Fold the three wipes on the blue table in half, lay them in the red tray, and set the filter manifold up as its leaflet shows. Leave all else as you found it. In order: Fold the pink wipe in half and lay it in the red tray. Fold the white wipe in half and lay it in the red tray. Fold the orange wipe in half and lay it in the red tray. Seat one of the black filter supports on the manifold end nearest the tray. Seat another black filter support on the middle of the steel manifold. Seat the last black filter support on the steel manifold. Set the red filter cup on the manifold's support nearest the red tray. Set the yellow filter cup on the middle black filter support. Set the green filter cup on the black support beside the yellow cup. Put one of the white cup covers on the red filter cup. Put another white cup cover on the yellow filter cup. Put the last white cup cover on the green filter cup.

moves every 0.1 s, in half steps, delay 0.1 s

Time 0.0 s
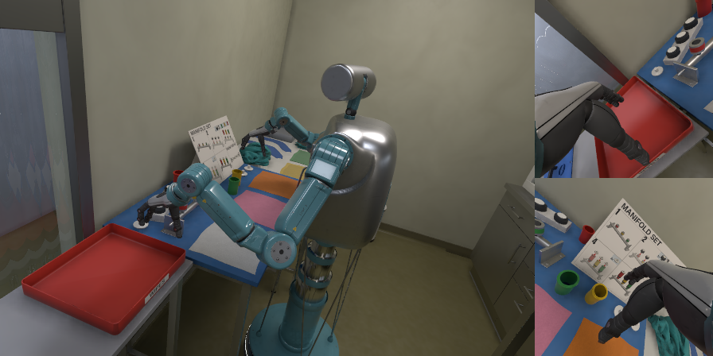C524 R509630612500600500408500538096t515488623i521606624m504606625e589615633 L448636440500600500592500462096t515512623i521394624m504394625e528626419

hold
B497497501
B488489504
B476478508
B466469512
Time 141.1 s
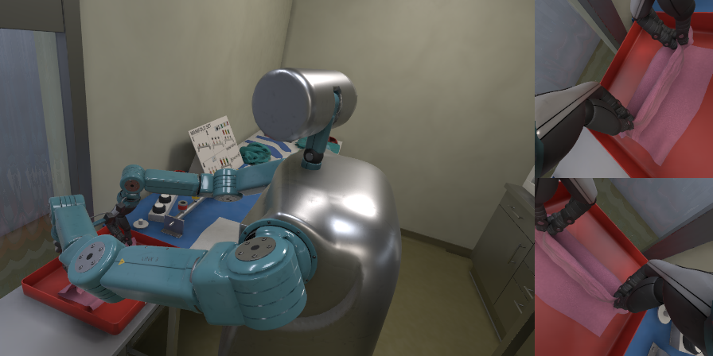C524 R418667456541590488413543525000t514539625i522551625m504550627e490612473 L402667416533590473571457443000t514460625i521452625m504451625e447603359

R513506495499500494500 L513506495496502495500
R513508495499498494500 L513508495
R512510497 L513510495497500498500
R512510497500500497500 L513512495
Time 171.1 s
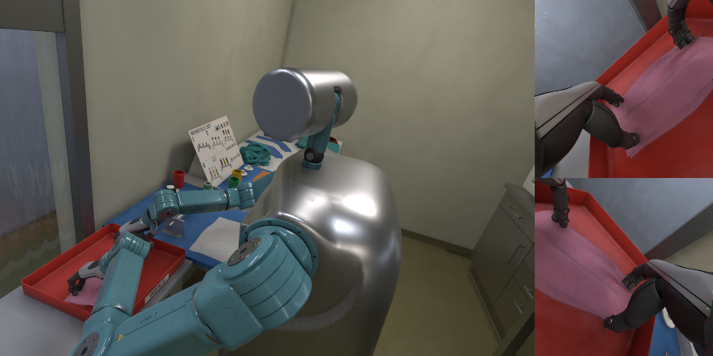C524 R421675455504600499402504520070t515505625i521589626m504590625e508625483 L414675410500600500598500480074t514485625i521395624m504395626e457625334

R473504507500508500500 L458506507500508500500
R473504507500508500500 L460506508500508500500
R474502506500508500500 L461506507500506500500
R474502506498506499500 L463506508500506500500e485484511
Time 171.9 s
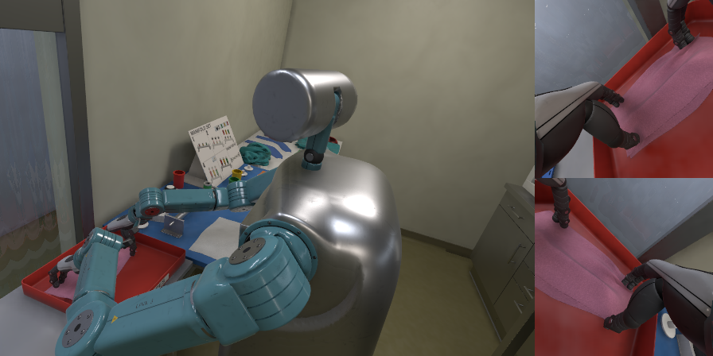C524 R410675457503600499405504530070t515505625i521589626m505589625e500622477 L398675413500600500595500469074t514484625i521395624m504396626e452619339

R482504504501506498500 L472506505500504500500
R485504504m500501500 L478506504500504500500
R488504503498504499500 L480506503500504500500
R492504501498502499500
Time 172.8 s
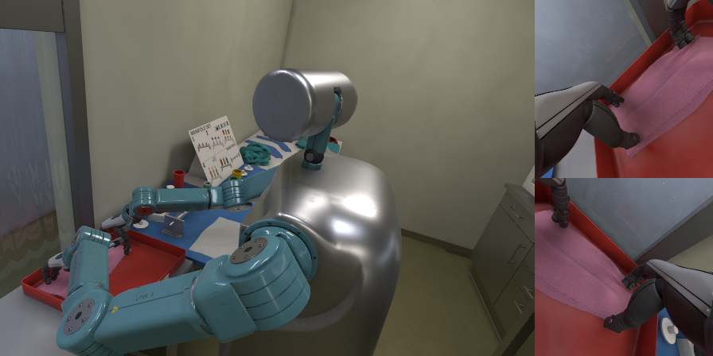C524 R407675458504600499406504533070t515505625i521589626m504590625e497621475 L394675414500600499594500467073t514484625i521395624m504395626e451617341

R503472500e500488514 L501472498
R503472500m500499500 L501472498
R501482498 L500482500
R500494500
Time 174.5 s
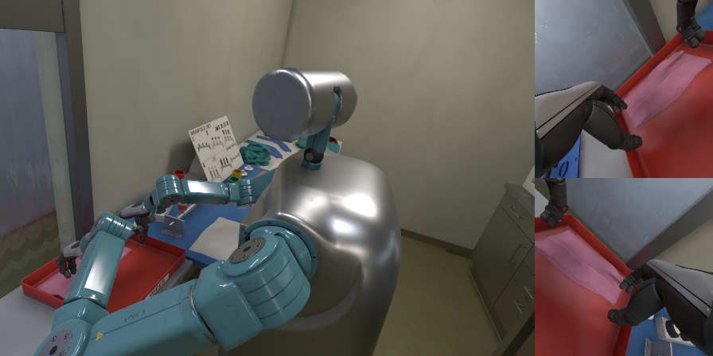C524 R427656451498600501405498532053t515514624i521581625m504583625e509623486 L412657405498600501594502467056t515488625i521418626m505415625e450617325

R560482479 L556480473t500502500i500499500m500502500
R558484477 L554486472
R554490480e517504510 L550488474
R548494480 L545492478
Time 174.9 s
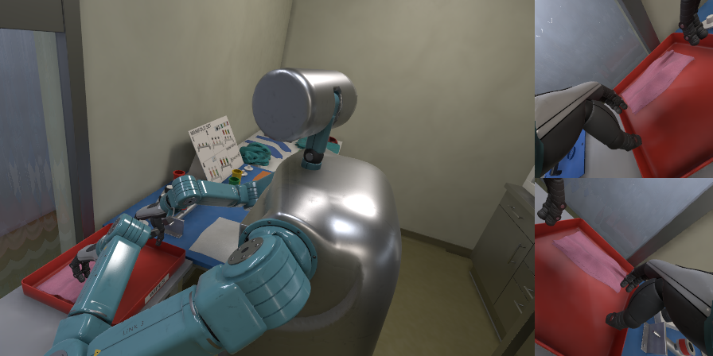C524 R439653446498600501405498532058t515510624i521583625m504583625e514625488 L423653399498600501594502467057t515489625i521417626m505416625e453619319

R542496486 L538496481
R533498489 L532498486
R519498494 L519500491
R507500497
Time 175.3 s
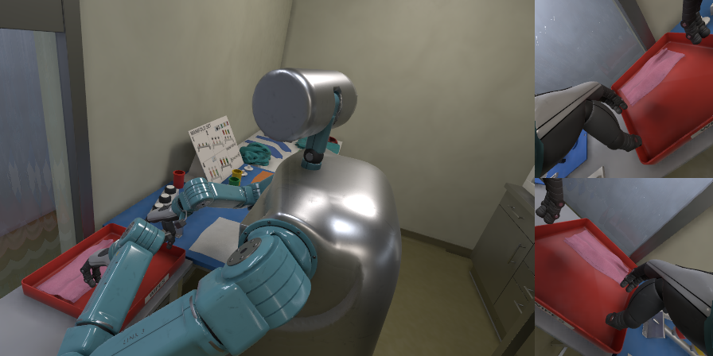C524 R446652444498600501405498532058t515510624i521583625m504583625e516626488 L430652396499600501594502467058t515489625i521417626m505416625e454620316

L500500500
hold
hold
B498497500
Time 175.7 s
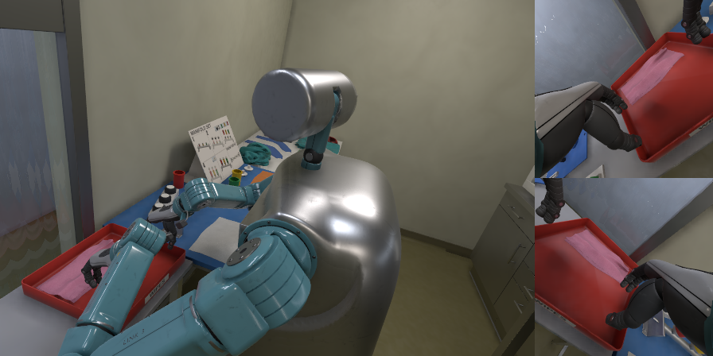C524 R446652444498600501405498532058t515510624i521583625m504583625e516626488 L430652396499600501595501467058t515489625i521417626m505416625e454620316

B492490499
B484479499
B476468498
B469460497
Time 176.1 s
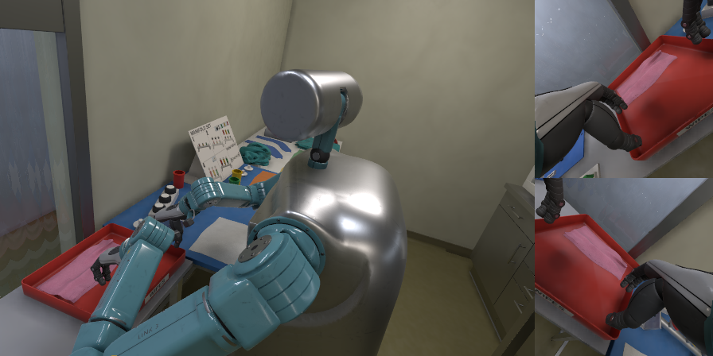C524 R454652450499600501405498533058t515510624i521583625m504583625e525626494 L438652402499600501594501467058t515489625i521417626m505416625e462620322

B465454497
B463452497
B463452497
B466455497
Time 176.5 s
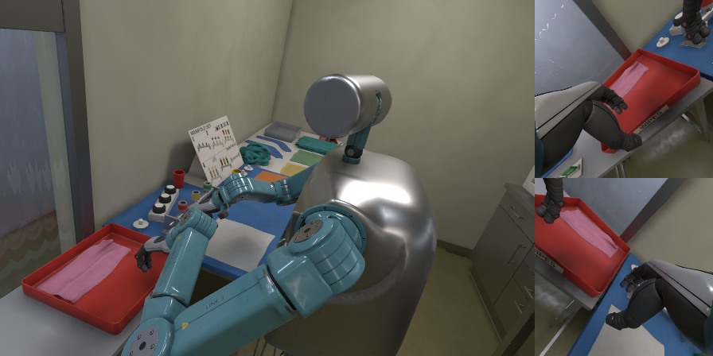C524 R476652466498600500406498534058t515510624i521583625m504583625e547626509 L460652418499600501594501466058t515489625i521417626m505416625e483620337

B471461498
B477470498
B485480499
B493491499
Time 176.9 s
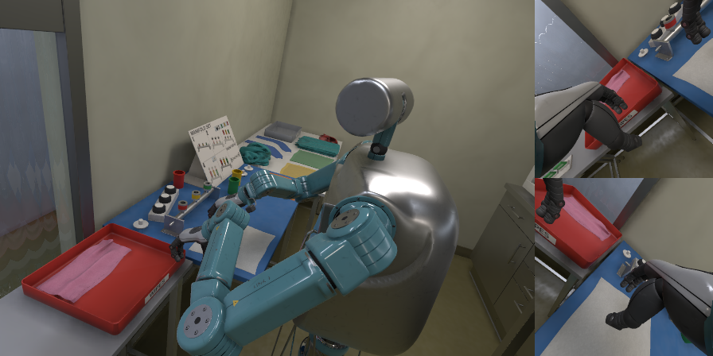C524 R492652476498600500406498534058t515510624i521583625m504583625e563626519 L475652429498600501594502466058t515489625i521417626m505416625e497620348

B498493500
B499484500
B497468500
B495455499
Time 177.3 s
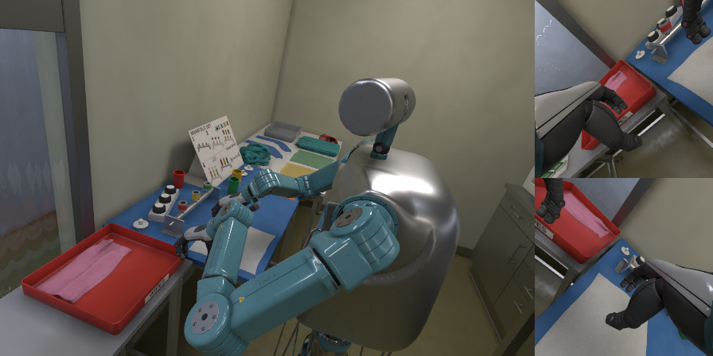C524 R494652482499600501406498534058t515510624i521583625m504583625e566626526 L477652435499600501594501466058t515489625i521417626m505416625e501620354

B494446499
B493441499
B493442500
B494447500
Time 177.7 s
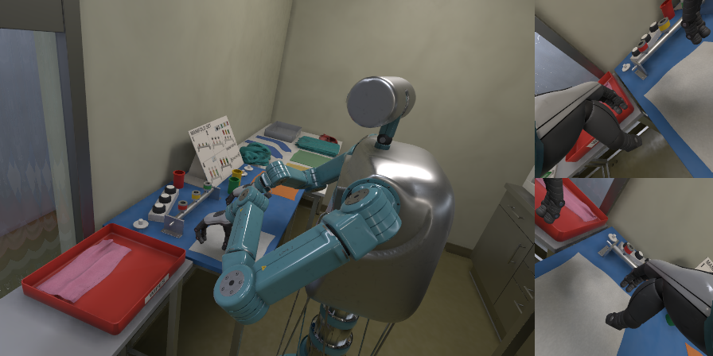C524 R505652505498600500406498534058t515510624i521583625m504583625e577626548 L488652458499600501594501465058t515489625i521417626m505416625e511620377

B495455499
B497467499
B498482500
hold
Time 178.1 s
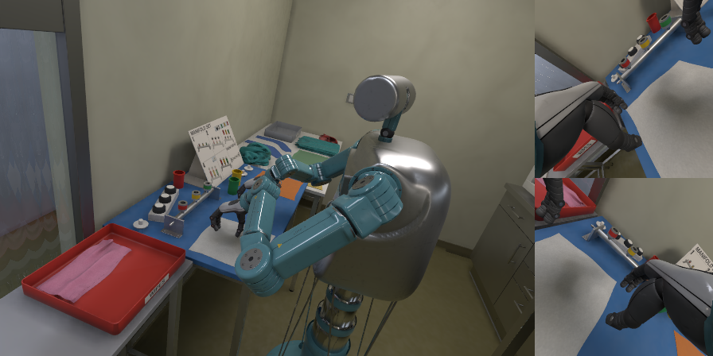C524 R512652520498600500406498534058t515510624i521583625m504583625e583626562 L495652473499600500594501465058t515489625i521417626m505416625e517620391

hold
hold
hold
hold
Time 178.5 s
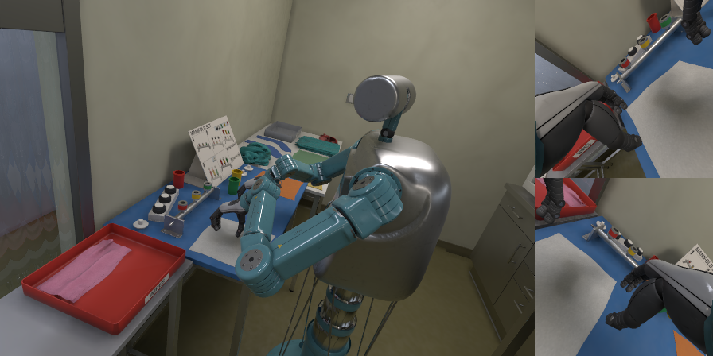C524 R512652518498600500406498534058t515510624i521583625m504583625e583626561 L494652471499600501594501465058t515489625i521417626m505416625e517620390

hold
hold
R500508497 L501508498
R500518497 L501518498
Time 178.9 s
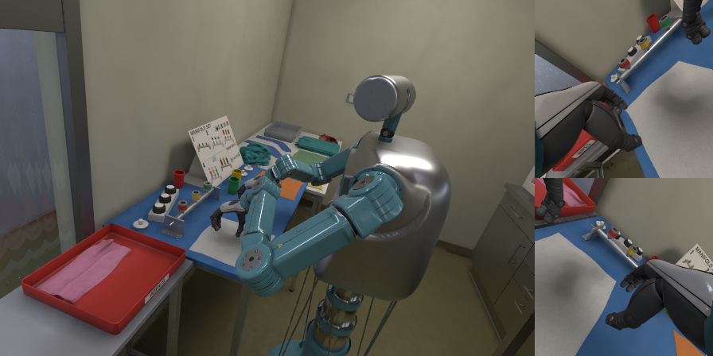C524 R512653518498600501406498534058t515510624i521583625m504583625e583627561 L495653472499600501594501465058t515489625i521417626m505416625e518620390

R499528494500498500500 L501526496500498500500
R499532494 L499532494
R499536494 L500536493500498500500
R499540494500498500500 L502540494
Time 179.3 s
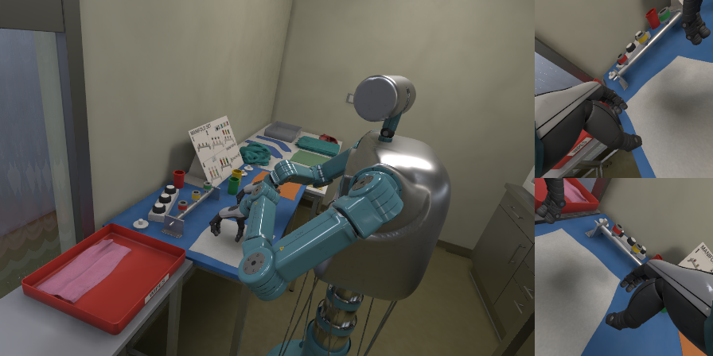C524 R512659517498600501406498534058t515510624i521583625m504583625e585629560 L495659470499600501594501466058t515489625i521417626m505416625e520623389

R498542496 L502542497500498500500
R498542496500498500500 L501542498
R500542497500498500500 L501542498502498501500
R501540498 L500540497
